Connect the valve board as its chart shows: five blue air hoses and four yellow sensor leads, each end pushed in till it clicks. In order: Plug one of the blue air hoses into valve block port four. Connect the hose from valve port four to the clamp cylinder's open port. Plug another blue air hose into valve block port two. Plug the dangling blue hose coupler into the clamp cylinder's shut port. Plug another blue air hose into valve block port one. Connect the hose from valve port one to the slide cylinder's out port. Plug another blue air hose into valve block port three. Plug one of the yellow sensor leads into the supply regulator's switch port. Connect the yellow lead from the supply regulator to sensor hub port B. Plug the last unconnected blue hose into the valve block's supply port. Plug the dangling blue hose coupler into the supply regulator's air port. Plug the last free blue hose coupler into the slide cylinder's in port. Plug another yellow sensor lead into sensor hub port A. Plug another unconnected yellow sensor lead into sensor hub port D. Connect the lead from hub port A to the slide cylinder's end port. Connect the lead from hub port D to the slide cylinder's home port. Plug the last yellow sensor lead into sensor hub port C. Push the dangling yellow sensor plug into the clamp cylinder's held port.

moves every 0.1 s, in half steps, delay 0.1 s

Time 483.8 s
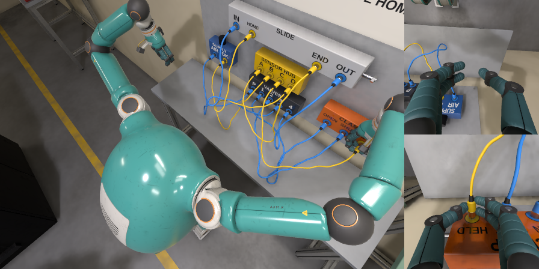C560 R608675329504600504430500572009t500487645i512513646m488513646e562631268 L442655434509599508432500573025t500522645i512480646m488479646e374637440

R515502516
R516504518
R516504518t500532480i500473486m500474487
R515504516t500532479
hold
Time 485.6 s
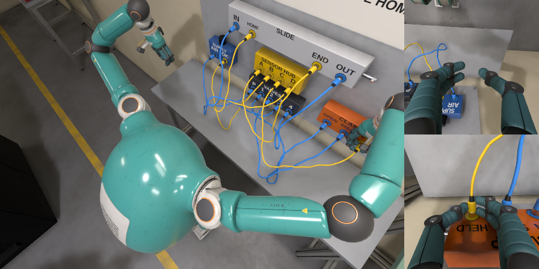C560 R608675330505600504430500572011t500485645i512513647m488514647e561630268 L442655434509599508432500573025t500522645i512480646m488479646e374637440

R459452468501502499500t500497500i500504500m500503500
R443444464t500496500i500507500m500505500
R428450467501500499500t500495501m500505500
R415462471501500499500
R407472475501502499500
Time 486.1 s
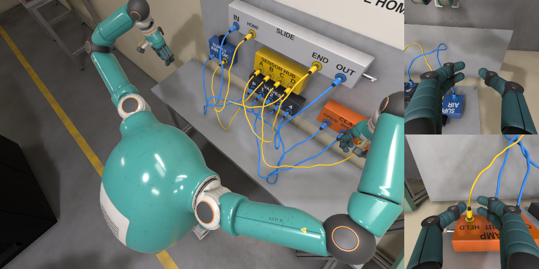C560 R594662321506600505431501572021t500481645i512519647m488519646e558632254 L442655434509599508432500573025t500522645i512480646m488479646e374637440

R404478478503502500500
R404482480503500500500t500499500
R404484483503500500500
R407486483
R417488484500502500500
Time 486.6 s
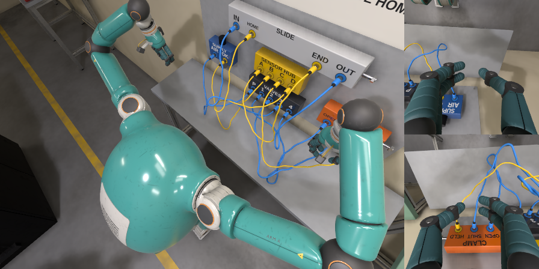C560 R570657316509599508431501573024t500479645i512520647m488520646e556636247 L442655434509599508432500573025t500522645i512480646m488479646e374637440

R436490487
R454494491501500501500
R476496497
hold
R499500501
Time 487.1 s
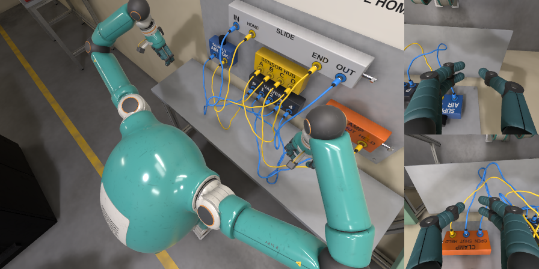C560 R555655313510599508432501573024t500479645i512520647m488520646e555637245 L442655434509599508432500573025t500522645i512480646m488479646e374637440

hold
hold
hold
hold
hold
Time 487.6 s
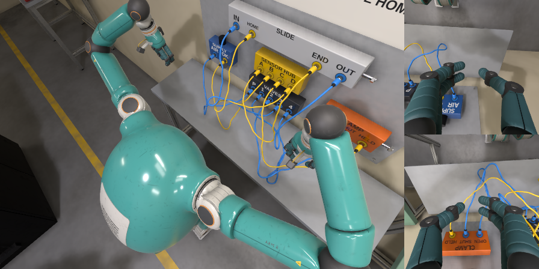C560 R555655313509599508432500573024t500479645i512520647m488520646e555637245 L442655434509599508432500573025t500522645i512480646m488479646e374637440

hold
hold
hold
hold
hold
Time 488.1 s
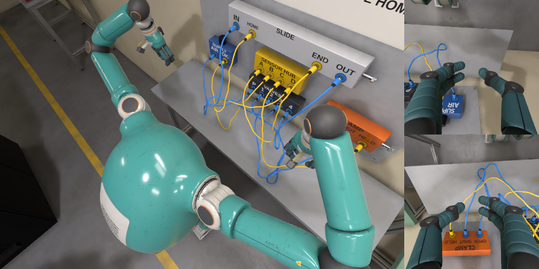C560 R555655313509599508432500573024t500479645i512520647m488520646e555637245 L442655434509599508432500573025t500522645i512480646m488479646e374637440

done
